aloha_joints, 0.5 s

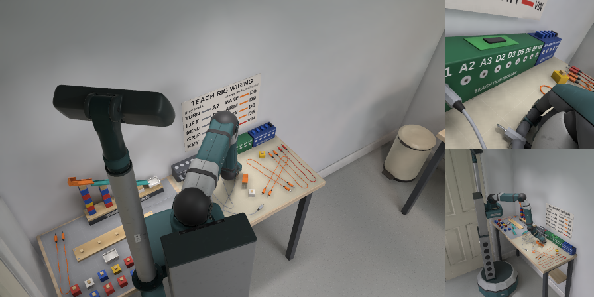R joints 36 78 94 -34 33, 537 -306 -2, 31 17 -93, 48 -88 0, 0, tips 18 35 105, 19 56 108, 7 44 64. Torso joints 796. Base. Camera -613 160 1449, 66 -24 -71, -34 -94 1
[0.626, 1.361, 1.643, -0.592, 0.569, 0.00, 0.018, 0.035, 0.105, 0.019, 0.056, 0.108, 0.007, 0.044, 0.064, 0.796, 0.000, 0.000, 0.000]

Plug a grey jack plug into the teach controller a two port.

[0.610, 1.200, 1.684, -0.277, 0.815, 0.00, 0.019, 0.040, 0.103, 0.021, 0.048, 0.103, 0.007, 0.045, 0.063, 0.796, 0.000, 0.000, 0.000]
